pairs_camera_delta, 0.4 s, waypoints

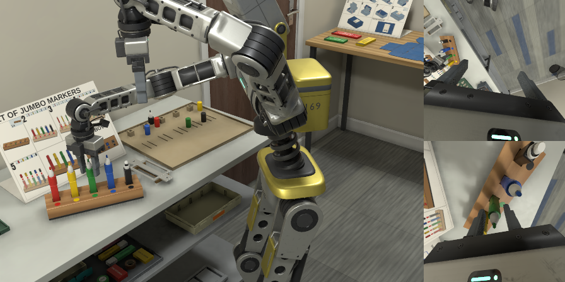R -383 93 1589, 4 88 47, 91 17 -39, 40. L -156 -120 1127, 4 88 47, 14 46 -88, 110. Base. Camera 935, -4 -88 -47

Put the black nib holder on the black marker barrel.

R: position x=+2 y=-54 z=-7 rotation rx=-0.1 ry=-1.6 rz=-0.8 | base forward=+0 left=+0 turn_left=+0.0
